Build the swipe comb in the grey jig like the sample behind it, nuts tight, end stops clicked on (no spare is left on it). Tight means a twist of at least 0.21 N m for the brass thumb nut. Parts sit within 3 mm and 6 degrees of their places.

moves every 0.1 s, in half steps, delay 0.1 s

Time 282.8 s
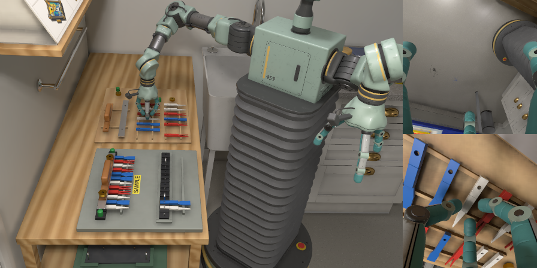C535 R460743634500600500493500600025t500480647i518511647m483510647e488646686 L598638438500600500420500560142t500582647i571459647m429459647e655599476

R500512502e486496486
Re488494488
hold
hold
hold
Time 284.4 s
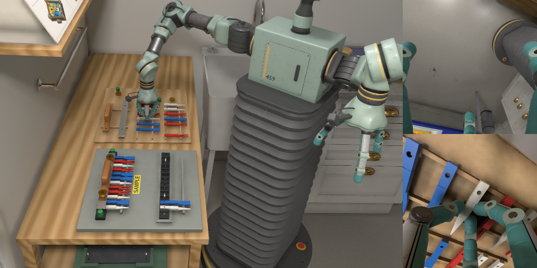C535 R459746634500600500492500600013t500484647i511508646m489508645e486645684 L598638438500600500420500560142t500582647i571459647m429459647e655599476

Ri498496498
hold
hold
R505478495
R508460485i499495499
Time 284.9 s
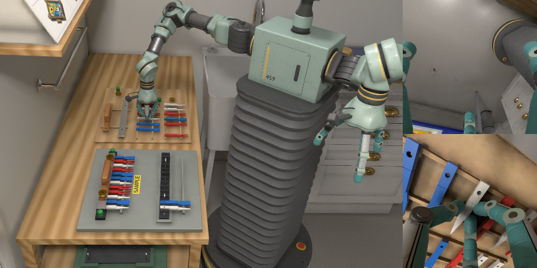C535 R459746634500600500492500600013t500483647i511508646m488508646e486645684 L598638438500600500420500560142t500582647i571459647m429459647e655599476

R515450457
R524452425500500498500
R532462396501502496500m501495499
R536470375501502494500
R539476364501502494500
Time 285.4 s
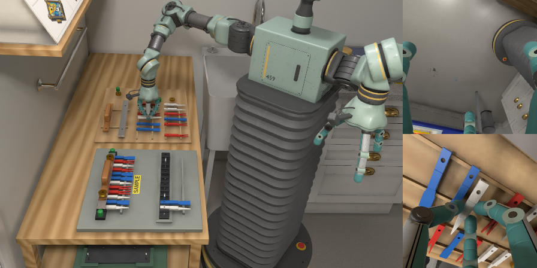C535 R462739625501600500492500600013t500483647i512507646m489508646e484644682 L598638438500600500420500560142t500582647i571459647m429459647e655599476

R542478357501500494500
R542478357501500494500
R544478359499500494500
R544478359499502494500e437500360
R544478359499502492500e445496359
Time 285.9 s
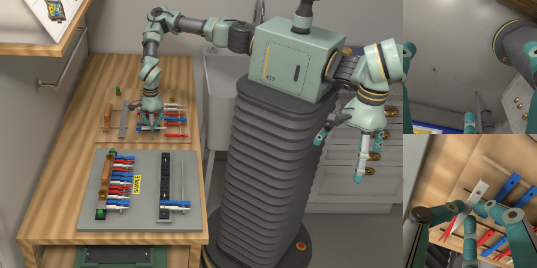C535 R469735598505600501493499600013t500483647i511507646m488507646e470646662 L598639438500600500420500560142t500582647i571459647m429459647e655599476

R542478357e452492352
R542478357499500494500
R542480357499500494500
R542480357499500494500
R542482359501500492500
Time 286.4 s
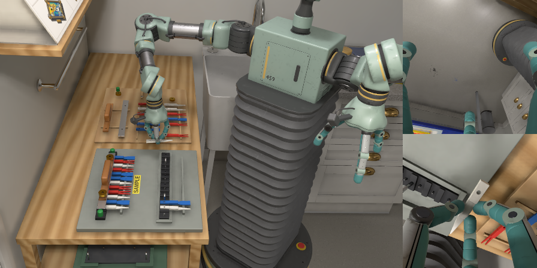C535 R476732571509600501493500600013t500483647i511507646m488507646e461645635 L598639438500600500420500560142t500582647i571459647m429459647e655599476

R544480359
R544482359499502492500
R544482359499502494500
R542482359499502494500
R542482359499500494500
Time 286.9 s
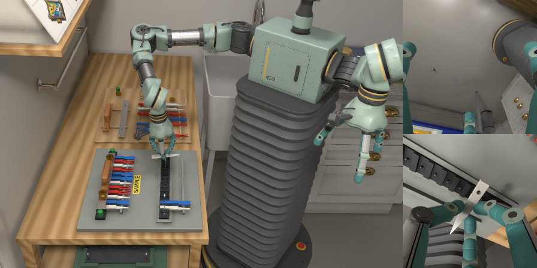C535 R484729544514599501494500600013t500483647i511507646m488507646e460646608 L598639438500600500420500560142t500582647i571459647m429459647e655599476

R542482359499500494500
R540484362499500494500
R537492377499502494500
R532506396
R523532427
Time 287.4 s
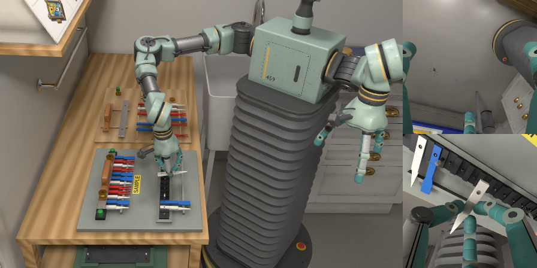C535 R492726517518598501494500600013t500483647i511507646m488507646e467647583 L598639438500600500420500560142t500582647i571459647m429459647e655599476

R513556455
R507566481
R503562493
R500542500
hold
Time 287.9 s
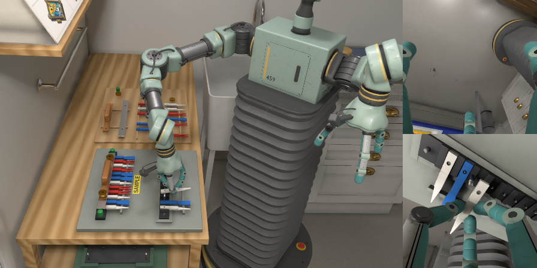C535 R495735507519598501495500600013t500483647i511507646m488507646e473654573 L599639438500600500420500560142t500582647i571459647m429459647e656599476

hold
R501500504
hold
R501498504
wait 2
R499498504
hold
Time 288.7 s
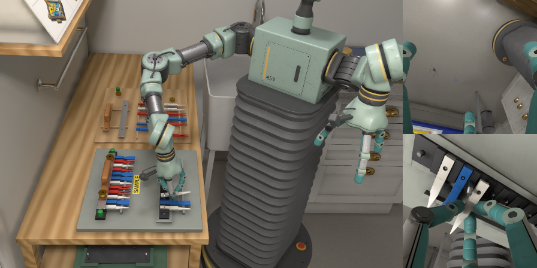C535 R494738507519598501495500600013t500483647i511507646m488507646e473656573 L598639438500600500420500560142t500582647i571459647m429459647e655599476

hold
R499500506493502497500
R499502506487504496500
R499504506
R499504504
R500504502
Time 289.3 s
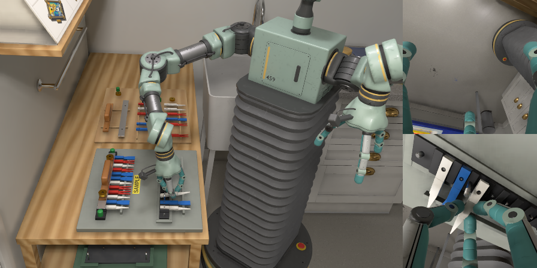C535 R494739507520598496497505600013t500483647i511507646m488507646e472657576 L598639438500600500420500560142t500582647i571459647m429459647e655599476

R500506502
R500506502
R500506502
hold
hold
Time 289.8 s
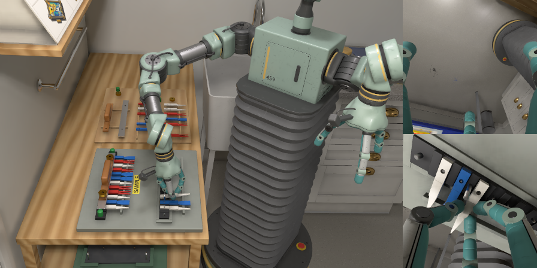C535 R494741507520598495497506600013t500483647i511507646m488507646e472658576 L599639438500600500420500560142t500582647i571459647m429459647e655599476

hold
R501498504
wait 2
Rt500504498i500498499m501498499
Rt500501500i500501500m499500500
Rt500499500i501501500m498501500
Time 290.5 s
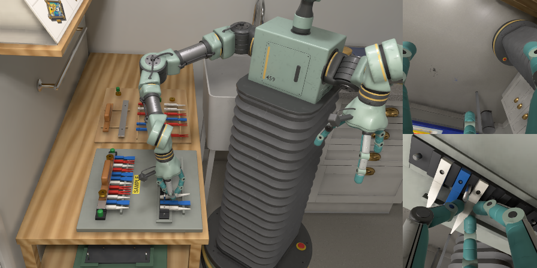C535 R494741507520598495497506600014t500483647i512507646m488507646e472658576 L598639438500600500420500560142t500582647i571459647m429459647e655599476

Rt500497500i503501500m497501500
Rt500496499i504502500m496502500
hold
hold
Ri503501500
